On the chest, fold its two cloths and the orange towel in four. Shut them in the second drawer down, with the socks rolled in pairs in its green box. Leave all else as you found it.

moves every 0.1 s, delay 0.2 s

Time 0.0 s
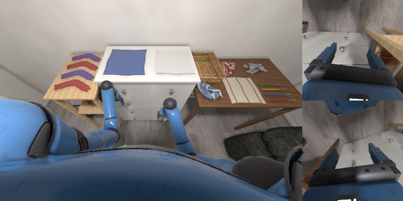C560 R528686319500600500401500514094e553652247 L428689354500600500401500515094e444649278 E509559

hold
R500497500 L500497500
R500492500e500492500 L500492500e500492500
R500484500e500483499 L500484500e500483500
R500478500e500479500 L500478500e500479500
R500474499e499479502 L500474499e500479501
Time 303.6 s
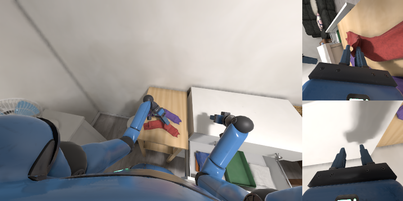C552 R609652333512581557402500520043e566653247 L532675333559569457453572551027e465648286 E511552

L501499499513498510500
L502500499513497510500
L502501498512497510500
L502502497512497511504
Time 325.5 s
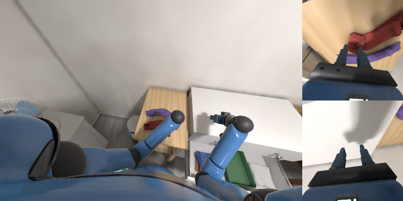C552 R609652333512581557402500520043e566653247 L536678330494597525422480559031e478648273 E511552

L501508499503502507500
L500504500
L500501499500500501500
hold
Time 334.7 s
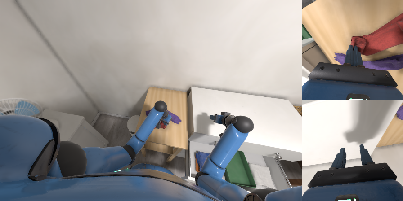C552 R609652333512581557402500520043e566653247 L529679335527596497422524559003e468650277 E511552

L493496504493492489500
L492497504492492489500
L492498504492492488500
L492498504493491488500
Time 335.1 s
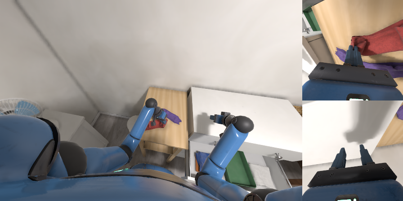C552 R609652333512581557402500520043e566653247 L526677337548587489424547544003e462651276 E511552

L492500503494490489500
L492501502495490489500
L491503502495490489500
L491505502495490489500
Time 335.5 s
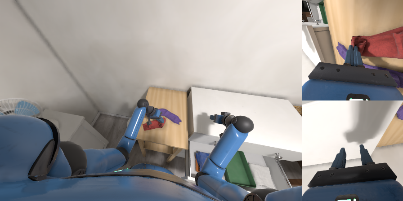C552 R609652333512581557402500520043e566653247 L523677339562577488428563530003e458652274 E511552

L491506501497489489500
L490507501498489489500
L491507501499491491500
L494506500500493494500
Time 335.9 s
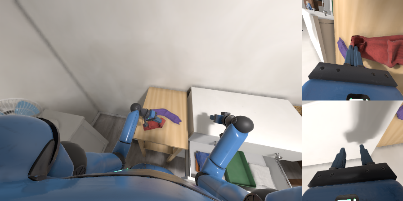C552 R609652333512581557402500520043e566653247 L518679339577563496438577513003e453654264 E511552

L497503499500496497500
hold
hold
hold
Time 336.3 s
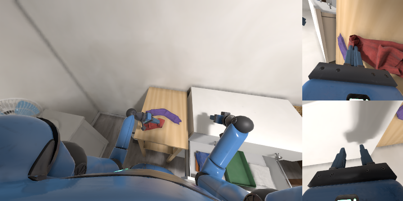C552 R609652333512581557402500520043e566653247 L516681340582557502443582507003e452655260 E511552

hold
L496500500500498500500
L492500500500496499500
L491500500499494499500
L493500500499495499510
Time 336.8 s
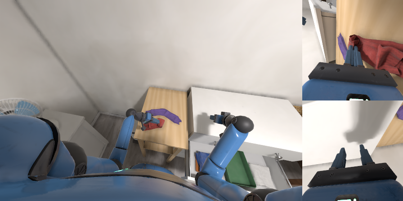C552 R609652333512581557402500520043e566653247 L515681340582557503443582507003e452655260 E511552

L496499500500497500508
L500498500500499500511
L501497500
L500497500
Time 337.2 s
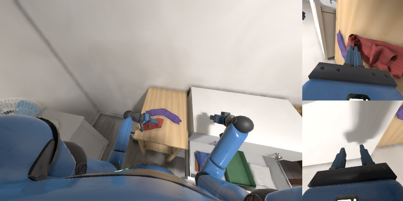C552 R609652333512581557402500520043e566653247 L512681340582556508444583502009e451655256 E511552

L498497499
L496497499
L494495499
L492494499
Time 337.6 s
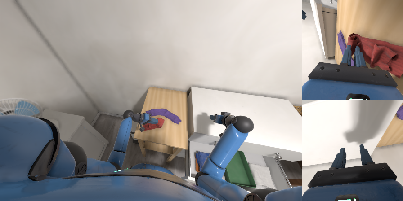C552 R609652333512581557402500520043e566653247 L512680339582556508444583502014e451655256 E511552

L490493499
L490493499500500500503
L493494499501500503500
L497495500501499508509
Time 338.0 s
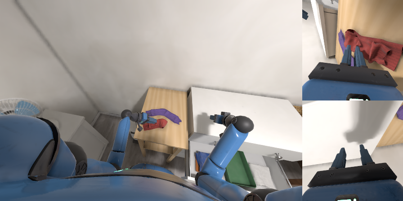C552 R609652333512581557402500520043e566653247 L508677339582556508444583502014e451655255 E511552

L499494500502499512500
L499492500503499515514
L499492500503499517500
L499494500503499517506
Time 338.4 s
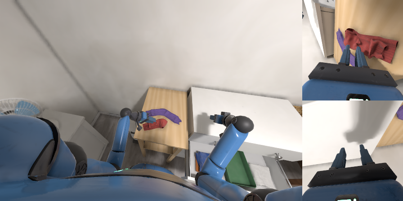C552 R609652333512581557402500520043e566653247 L506675339576564510435576503023e451655256 E511552

L499495500502499516500
L499496500502498516505
L500498500503499516500
L503499499503500517505
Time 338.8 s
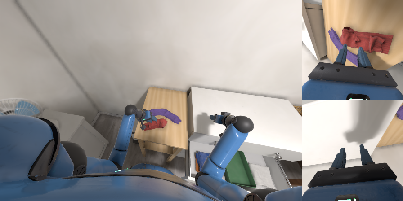C552 R609652333512581557402500520043e566653247 L506672339557581514418557504034e452655259 E511552

L508499500502499517500
L512500500502499516504
L515500501502500516500
L517500501502500516500
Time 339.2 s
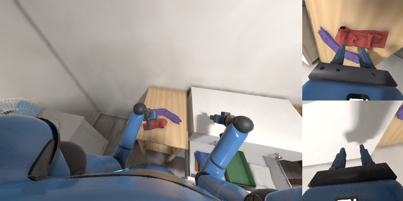C552 R609652333512581557402500520043e566653247 L507672339534592519406534505044e456654264 E511552

L516499501501500513500
L512499500501499509500
L506500499501500505500
L501500500500500501503
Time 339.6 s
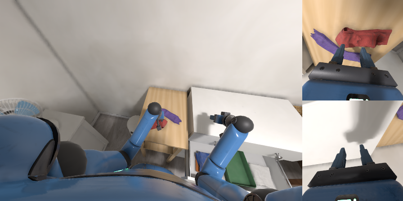C552 R609652333512581557402500520043e566653247 L515672339510597521401509505048e465652272 E511552

hold
hold
hold
hold
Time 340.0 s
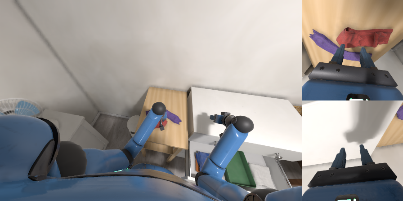C552 R609652333512581557402500520043e566653247 L516672339507597522400507504048e466652272 E511552

hold
hold
L504500499500503501500
L507501498500506503509
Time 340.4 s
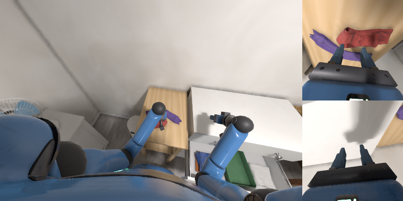C552 R609652333512581557402500520043e566653247 L516672339508597522400507504051e466652272 E511552

L510504498500508504500
L512506499499510505516
L511508499499511506500
L509510499499511506500
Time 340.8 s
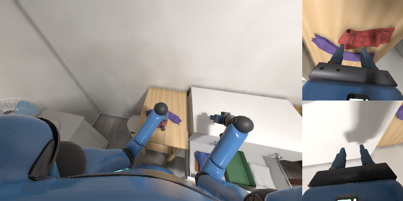C552 R609652333512581557402500520043e566653247 L519673339506598521401503512052e468651273 E511552

L507513499498510505500
L505515499497509504500
L503514500498507503500
L502511500499504502500
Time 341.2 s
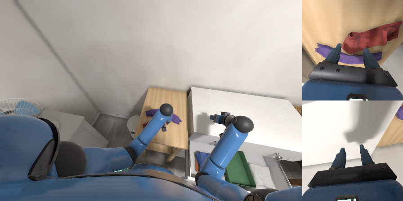C552 R609652333512581557402500520043e566653247 L523677338500598518404495528067e471650275 E511552

L501506500499502501500
L500502500
hold
hold
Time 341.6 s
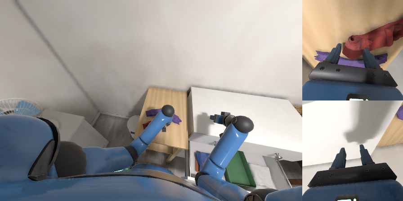C552 R609652333512581557402500520043e566653247 L524682338498599516407492536067e472650275 E511552

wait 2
L500504500
L499508500499500500500
L498509500
L498508501499500499500
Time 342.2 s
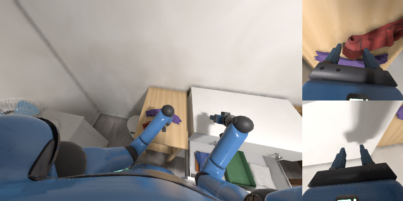C552 R609652333512581557402500520043e566653247 L524683339498599516407492536067e472650275 E511552

L499505500
hold
hold
L500500500500500501493
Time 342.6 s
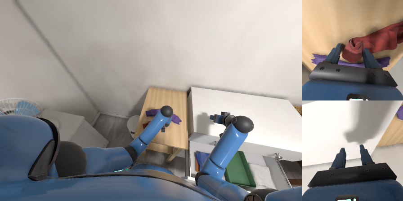C552 R609652333512581557402500520043e566653247 L523687339499599514407494536067e471650275 E511552

hold
hold
hold
L500499500500500499490
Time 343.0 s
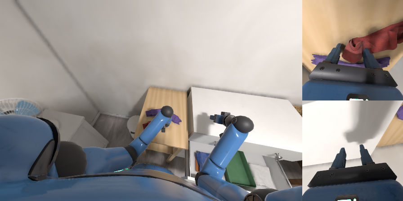C552 R609652333512581557402500520043e566653247 L523687339498599514407493536065e471650275 E511552

L501499500500500499490
L502500499500500500490
L502500499500500500490
L502500499500500500494
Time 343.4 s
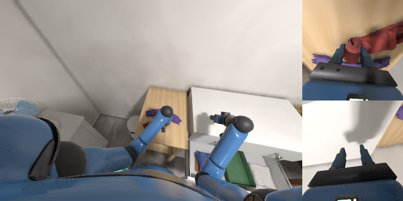C552 R609652333512581557402500520043e566653247 L524687339499599514407494536050e471650275 E511552

L502500499
L502500499500500500490
L503500499500500500490
L503500499500500500490
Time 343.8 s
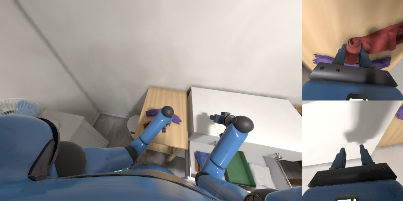C552 R609652333512581557402500520043e566653247 L524687338498599514407494536038e471650275 E511552

L502500499
L502500499500500500490
L503500499500500500490
L502500499500500500494
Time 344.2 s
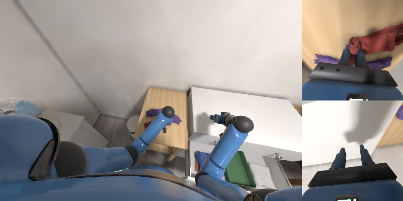C552 R609652333512581557402500520043e566653247 L525687338498599514407493536020e472650275 E511552

L501500499500500500494
L501500499500500500495
L500500500500500500495
L500500500500500500495
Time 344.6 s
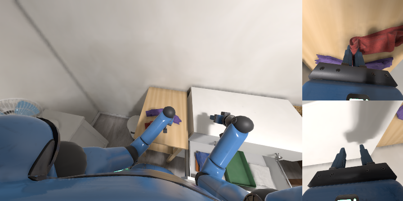C552 R609652333512581557402500520043e566653247 L526687338498599514407493536010e472650275 E511552

L500500500
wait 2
L500496500499500497500
L500493500498500493500
L499491500497500489500
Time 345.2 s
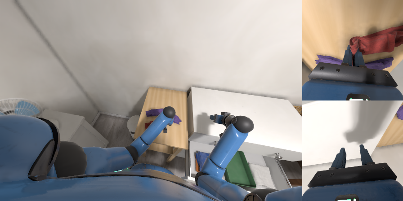C552 R609652333512581557402500520043e566653247 L527687338498599514407493536010e472650275 E511552

L498489500496500487500
L498489499496499486500
L499491500496498485500
L498493500495497485500
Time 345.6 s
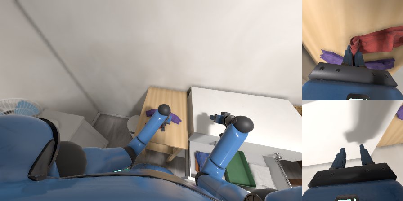C552 R609652333512581557402500520043e566653247 L526682337516598509407511536010e467651274 E511552

L497494500495497486500
L497495500495497486500
L497496500495497486500
L496497500496496486500
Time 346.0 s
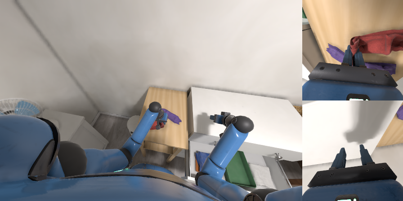C552 R609652333512581557402500520043e566653247 L525680338534594504410531531010e463652273 E511552

L496499500496495486500
L496499501496495486500
L495499501496495486500
L496499500497496488500
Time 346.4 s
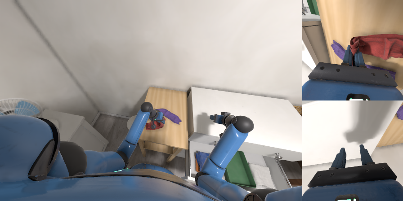C552 R609652333512581557402500520043e566653247 L524678338553585501417552523010e458653269 E511552

L497499500498498492500
L498499500498499496500
hold
hold
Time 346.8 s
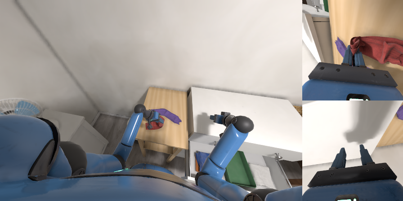C552 R609652333512581557402500520043e566653247 L522678338567574501426566516010e455654265 E511552

hold
hold
L500500500
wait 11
L500498499500499496500
L501496499499499492500
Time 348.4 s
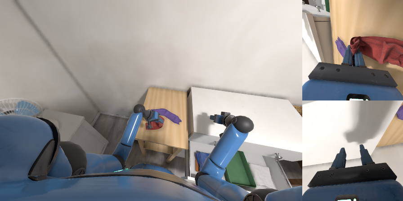C552 R609652333512581557402500520043e566653247 L522678338567574500427567515010e455654265 E511552

L501496500498499489500
L501496500498498486500
L500496500498498484500
L498498499497498485500
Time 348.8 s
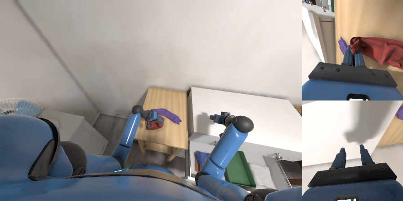C552 R609652333512581557402500520043e566653247 L522677338576565500436576513010e453654263 E511552

L496500500498498486500
L495503500498497488500
L492506500499496495500
L489508500500496501500
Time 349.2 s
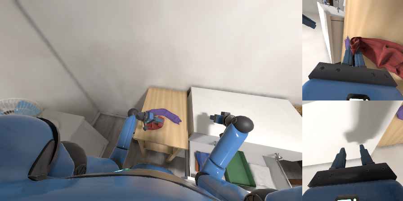C552 R609652333512581557402500520043e566653247 L521676338588548500452587509010e452655260 E511552

L488508500500496506500
L488507499500495508500
L489504500500496508500
L491503500499497506500
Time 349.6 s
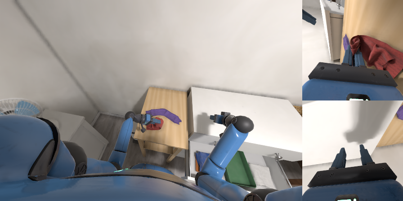C552 R609652333512581557402500520043e566653247 L517679338588548505452588505010e451655256 E511552

L495502500499498503500
L499500500
hold
hold
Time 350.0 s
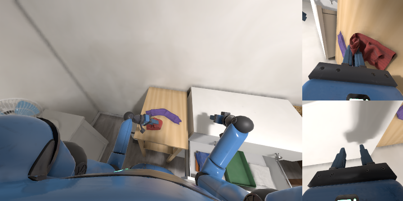C552 R609652333512581557402500520043e566653247 L513681338583555509444583502010e451655254 E511552

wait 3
L501500500
hold
L500499499
hold
hold
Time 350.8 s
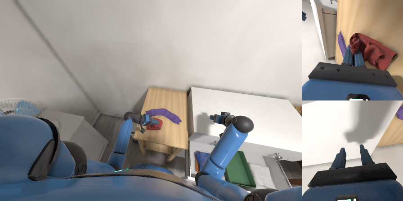C552 R609652333512581557402500520043e566653247 L513681338583555509444583502010e451655254 E511552

L500500499500501501500
L500502496500502505500
L499503493499503509510
L501500494499502508500
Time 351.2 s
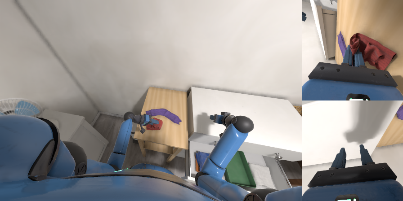C552 R609652333512581557402500520043e566653247 L513681337582556509444583503010e451655254 E511552

L503497498500500505520
L503497499500500505500
L502496499500500508517
L501497500500499511500
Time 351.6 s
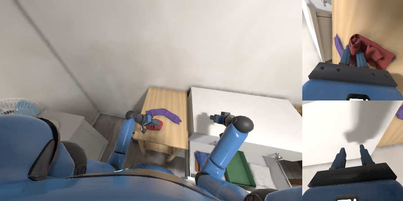C552 R609652333512581557402500520043e566653247 L514681335576565507435576504025e451655255 E511552

L499497500500499512512
L498498500499499514500
L498498500499499516512
L497499500500499516500
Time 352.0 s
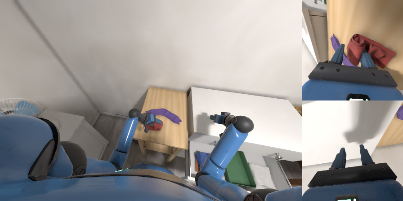C552 R609652333512581557402500520043e566653247 L514680335565575507424565503054e452655257 E511552

L497500500500499515510
L497501500499499515500
L498501500499499516506
L499501500500499516500
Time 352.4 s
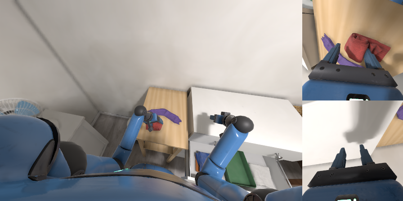C552 R609652333512581557402500520043e566653247 L513679335545589508411545501076e455654263 E511552

L499502499500499516500
L499503499499499515500
L499503500499499513500
L500503500500499511500
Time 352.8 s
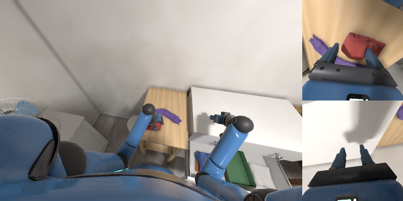C552 R609652333512581557402500520043e566653247 L512681335519598507402519499082e461653269 E511552

L500502500500500509500
L500501500500500505500
L500500500500500502500
hold
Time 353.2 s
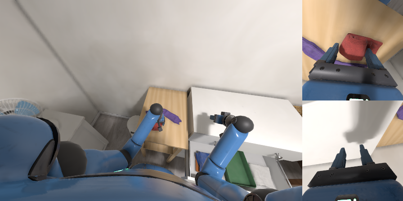C552 R609652333512581557402500520043e566653247 L512682335504600507400505498082e464652272 E511552

hold
L497498499504499502486
L494498499508499505476
L494499499508499506500
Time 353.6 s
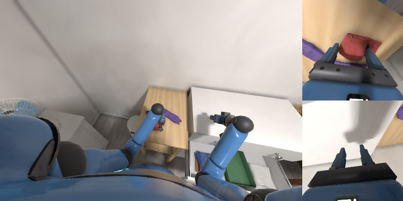C552 R609652333512581557402500520043e566653247 L512682335503600507400503498082e465652272 E511552

L496499499506499507500
L497503500504499508500
L499506500501499508500
L500510500500498507500
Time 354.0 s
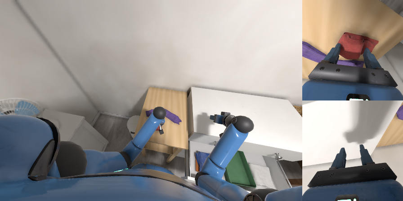C552 R609652333512581557402500520043e566653247 L510681335494598518400494496064e464653269 E511552

L501511500500498507500
L501507500
hold
hold
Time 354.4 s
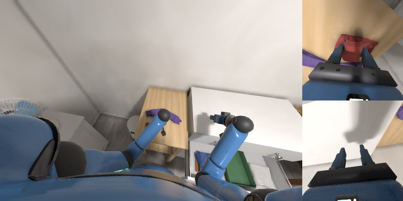C552 R609652333512581557402500520043e566653247 L510685335481596519402482494058e467652270 E511552

L499503500500500501494
hold
hold
hold
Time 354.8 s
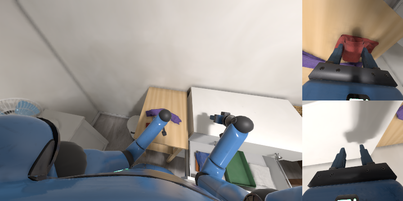C552 R609652333512581557402500520043e566653247 L510685335481596519402482493058e467652270 E511552

hold
hold
hold
hold
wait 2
